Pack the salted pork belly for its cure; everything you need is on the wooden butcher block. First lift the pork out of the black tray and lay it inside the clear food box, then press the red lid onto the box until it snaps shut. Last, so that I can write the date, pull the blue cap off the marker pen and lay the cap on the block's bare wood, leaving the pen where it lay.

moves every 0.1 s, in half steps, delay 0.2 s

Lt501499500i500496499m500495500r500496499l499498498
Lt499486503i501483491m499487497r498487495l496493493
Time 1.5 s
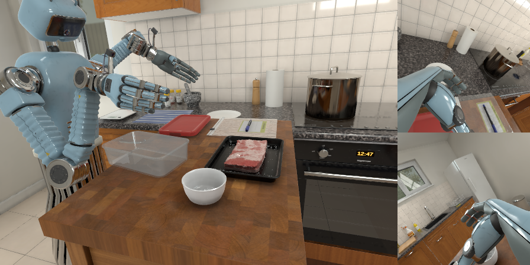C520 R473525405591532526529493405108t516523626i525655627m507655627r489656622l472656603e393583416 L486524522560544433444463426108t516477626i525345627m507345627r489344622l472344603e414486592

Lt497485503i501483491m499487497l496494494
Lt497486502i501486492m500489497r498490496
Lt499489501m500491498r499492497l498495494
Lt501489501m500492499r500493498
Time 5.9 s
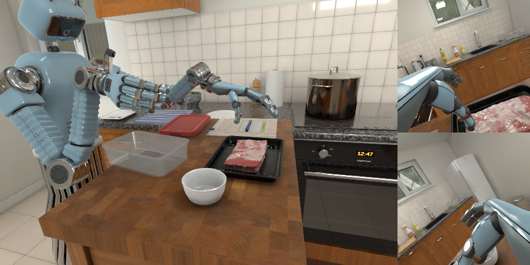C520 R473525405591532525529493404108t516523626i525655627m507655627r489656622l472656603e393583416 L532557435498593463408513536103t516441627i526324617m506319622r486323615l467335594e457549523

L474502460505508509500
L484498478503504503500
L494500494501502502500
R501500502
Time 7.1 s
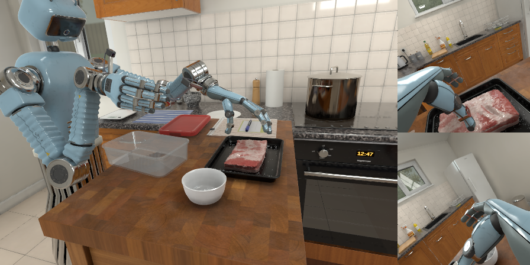C520 R473525405591532526529493405108t516523626i525655627m507655627r489656622l472656603e393583416 L526562424491596473409504542103t516441627i526324617m506319622r486323615l467335594e458545514

L497560492515500493500
L499552496507500496500
L500540500
L498522501
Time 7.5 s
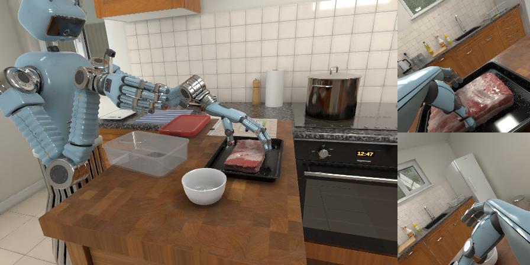C520 R473525405591532525529493404108t516523626i525655627m507655627r489656622l472656603e393583416 L526577423498599486409504541103t516441627i526324617m506319622r486323615l467335594e455549509

L498508501
Lt500499500
hold
Lt500494500
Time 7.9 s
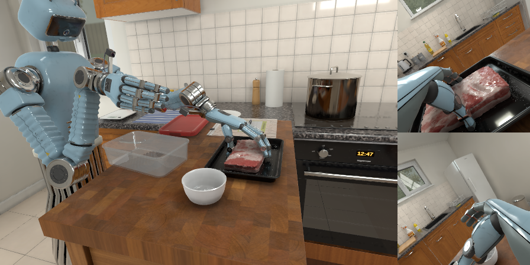C520 R473525405591532526529493405108t516523626i525655627m507655627r489656622l472656603e393583416 L526580423498599486409504541104t516441627i526324616m506319622r486323615l467335594e454550510

Lt497491501
Lt494492500
Lt493494500
Lt494496499
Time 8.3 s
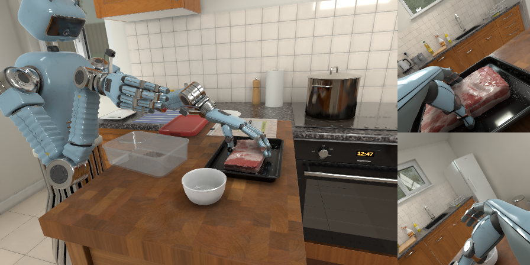C520 R473525405591532526529493405108t516523626i525655627m507655627r489656622l472656603e393583416 L526580422498599486409504541097t513435628i526324616m506319622r486323615l467335594e454550510

Lt498498499
Lt502499500
Lt507499501
R500500500 L501504502t510500501
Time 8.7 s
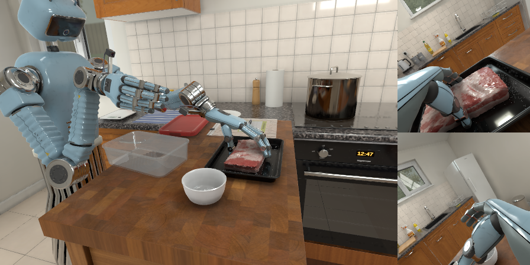C520 R473525405591532526529493404108t516523626i525655627m507655627r489656622l472656603e393583416 L526580422498599486409504541096t510434628i526323616m506319622r486323615l467335594e455550509

Lt511500501
Lt508500500
Lt502499500
L499506498t495498499
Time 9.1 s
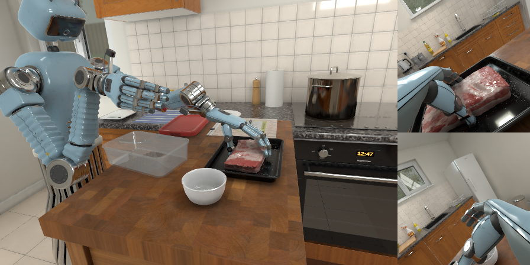C520 R473525406591532526529493405108t516523626i525655627m507655627r489656622l472656603e393583416 L526579423498599486409504541097t521435629i527324616m506319622r486323615l467335594e455550510

R500498500 Lt491497498i499506504m500507502r501505503l502502502
Lt489497498i499516510m501514507r502513507l505512511
Lt490497498i501517510m501518509r502517509l504509509
R500500500 L499504503t495497499i503517509m502518508r502517509
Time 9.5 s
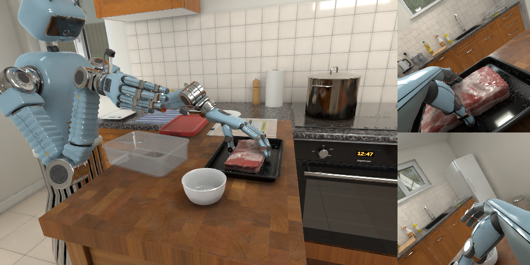C520 R473525405591531525529493404108t516523626i525655627m507655627r489656622l472656603e393583416 L526580422498599486409504541093t514434628i526326618m506323624r486325616l468338597e455550509

Lt504486498i504518508m501518506r501517508
Lt510474494i502518507m501519505r501516506l501501501
Lt510473494i500518507m500519505
Lt507473491i499518506m499519504r500512503
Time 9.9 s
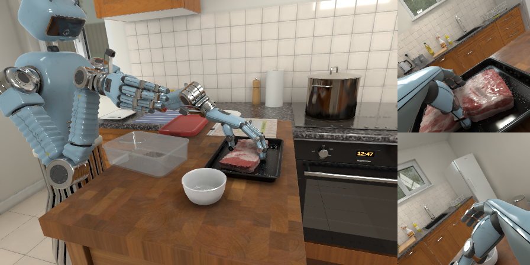C520 R473525405591532526529493405108t516523626i525655627m507655627r489656622l472656603e393583416 L527579422499599485409506541074t510431628i530342627m508340632r488340624l471345604e455550509

Lt505475490i498518505m499519503r500512503
Lt504475489i498518505m499519503r500512503
Lt504478490i498518505m499519503r501512503
Lt503482492
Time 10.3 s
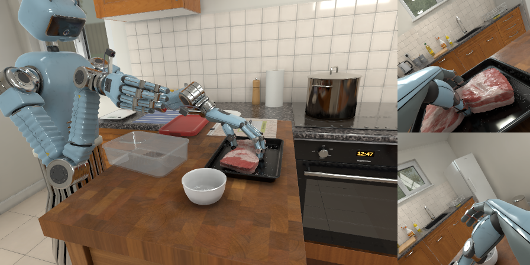C520 R473525405591532526529493405108t516523626i525655627m507655627r489656622l472656603e394583416 L527579422500599485409506541050t518415624i530348629m508348634r488346625l472346605e454550510

Lt502483492i499518505m499518503r501511502
Lt502483491r501511502
R499500492498494501500 L497508503t502483491i499518504
R497500478497486503500 L497506503i499518504r500511501
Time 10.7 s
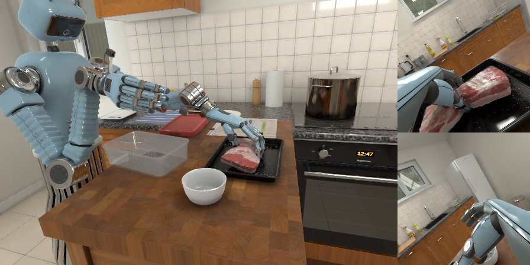C520 R473525405591532526529493405108t516523626i525655627m507655627r489656622l472656603e394583416 L527579422500599485409507541043t520410622i529351631m508351634r488350625l472346605e454550510

R495502461495478504500 L496502501t501486493
R494502451493472504500 L496500501i499518504r501511501
R491500448494468506500 L496498501i499518504r501511501
R488500447494466506500 L496496501t501488493i499518503
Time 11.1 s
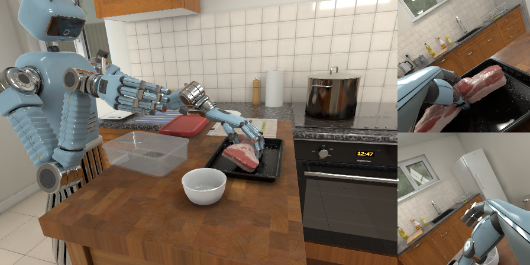C520 R472526399585535538544491411108t516523626i525655627m507655627r489656622l472656603e387583407 L527578422500599485409506541033t520405620i529355632m508356635r488353625l472346605e455550510

R485500448491466505500 L498494501t501488493i498518503r500510500
R483500449491466505500 L498492501i498518503r500509500
R481498449494466506500 L498490501t501491495i498518502r500509500
R480500452494466506500 L498490501i499517502m499508500r501509499
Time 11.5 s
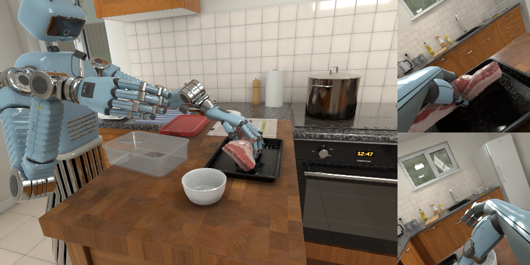C520 R469526389573541555564489424108t516523626i525655627m507655627r489656622l472656603e379581396 L526578422498599486409505541022t520401618i528362633m507362636r488359625l472346605e455550510

R476500455491466505500 L500486500t501491495m499509500
R473498458491466505500 L500482500t502491494i499516501r501508499
R469498460494466506500 L498478501t502490493r500508499
R468500462494466506500 L498474501t502488491r500508499
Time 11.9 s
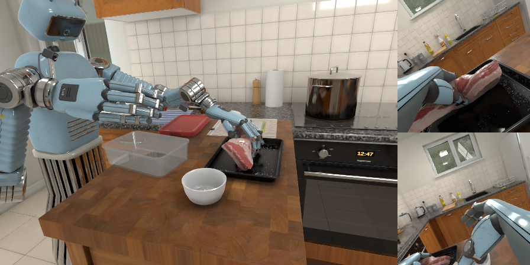C520 R464526380554548569582489444108t516523626i525655627m507655627r489656622l472656603e370574384 L526576422497599486409503541015t521400618i527366634m506369637r488363624l472346605e455549509

R467500465493466504500 L498464501t503485488i499515501r500508499
R464498468491466505500 L494458502t503485488r501507499e510478505
R462498469492466507500 L489454504t502487489
R458500470492466507500 L482452504t501490492
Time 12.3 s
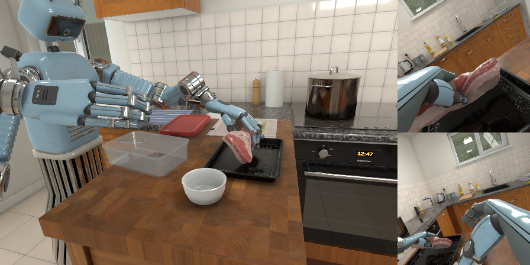C520 R456527371531553578595490469108t516523626i525655627m507655627r489656622l472656603e367566376 L526570422497599486409504541011t522397615i527367634m506371637r488367623l472346605e456547509

R455500473492466507500 L475446502i499516501
R453500474492466507500 L467442503t501492494
R452500476492466507500e485438469 L461444503
R451500479491466505500e474430467 L459446503
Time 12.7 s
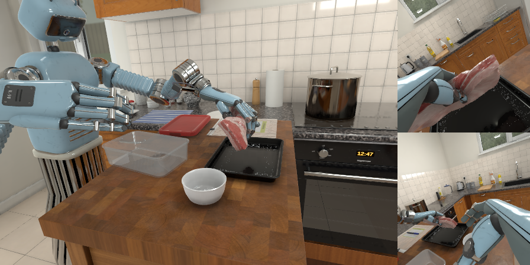C520 R445527365507559580600494495108t516523626i525655627m507655627r489656622l472656603e367556369 L521560423498599486409504541011t522396614i528367633m506371637r488367623l472346604e458543510

R451500481491470505500e478436474 L461452503i499516501
R459498484493476504500e487446481 L467460503
R473498490495484504500e494462489 L478474503
hold
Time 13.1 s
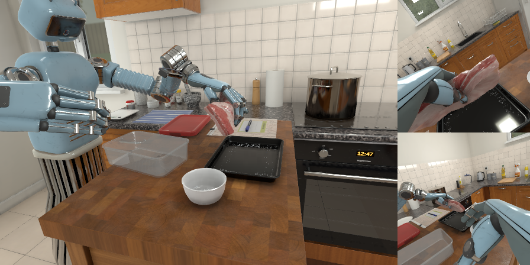C520 R433528359484564575598498522108t516523626i525655627m507655627r489656622l472656603e363539362 L512549423498599486409504541010t522396614i528368633m506371637r488368623l472346604e459540511

hold
hold
hold
hold
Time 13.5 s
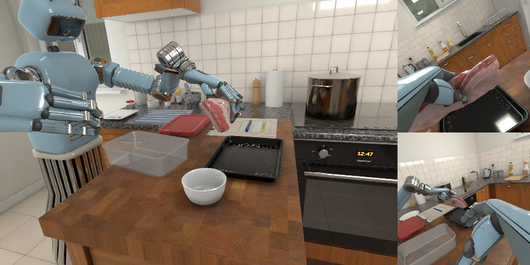C520 R432528359481565574597500525108t516523626i525655627m507655627r489656622l472656603e363537362 L511548423497599486409503541010t522396614i528368633m506371637r488368623l472346604e459539511

hold
R497498503 L499494503
hold
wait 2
L496496501499502498500
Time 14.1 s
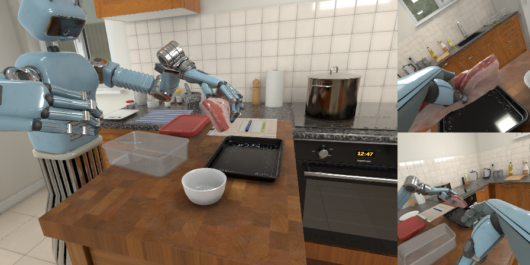C520 R431527359481565574597500525108t516523626i525655627m507655627r489656622l472656603e363537362 L511548423497599486409503541010t522396614i528368633m506371637r488368623l472346604e459539511

L487498504497510499500
L477500508496518499500
L470502510495526497500
L464504512495532497500
L458504514493536498500
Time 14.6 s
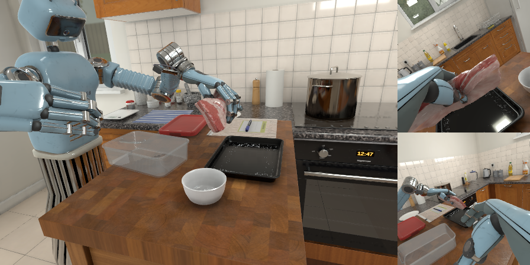C520 R431527359481564574597500525108t516523626i525655627m507655627r489656622l472656603e363537362 L508548424497599484413505550010t522396614i528368633m506371637r488368623l472346604e459542516

L458504512490538497500
L458504512492538496500
L458506512493536498500
L458504512493536498500
